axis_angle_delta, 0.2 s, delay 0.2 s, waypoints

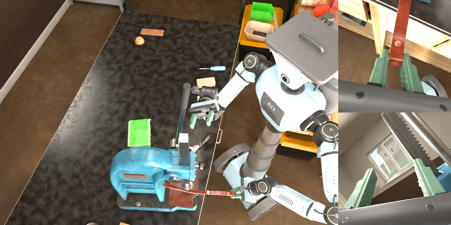R 484 -23 565, 65 68 32, 75 -52 -41, 59. L 408 183 94, 52 -35 -78, -55 -83 1, 19. Camera 797 441 1537, -20 -50 -84, -87 48 -8

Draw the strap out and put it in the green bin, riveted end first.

right position: -1.1 3.5 -13.3; rotation: 0.53 0.84 0.15 24.5
left position: -3.8 4.9 4.4; rotation: 0.58 0.65 -0.49 7.8; gripper: 0.0
